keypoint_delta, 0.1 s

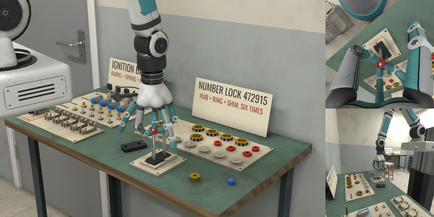R -32 501 1134, 0 100 0, 65 0 76, 18, tips 0 -17 132, 93 -31 143, 11 14 132, -10 14 132, -95 -30 142. Base. Camera 593, -1 35 94, 100 1 0

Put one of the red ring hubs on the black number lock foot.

R500514500510500512491500489t500503498i500500500m498497498r501498498l500500500 B500500500
